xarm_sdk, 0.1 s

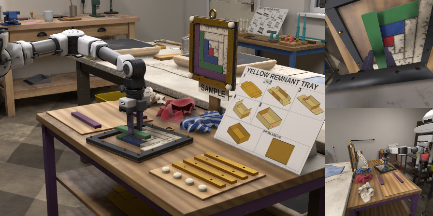R 654 -261 65, 0 0 -100, 98 20 0, 31. Base. Camera -234 -1726 642, 54 79 -28, 83 -57 0
arm.set_servo_cartesian([653.6, -260.9, 65.1, -179.8, 0.2, 101.3])
arm.set_gripper_position(236)
base.move(0.0, 0.0, 0.0)

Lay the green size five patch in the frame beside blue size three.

arm.set_servo_cartesian([649.4, -260.8, 65.1, -179.9, 0.2, 101.3])
arm.set_gripper_position(0)
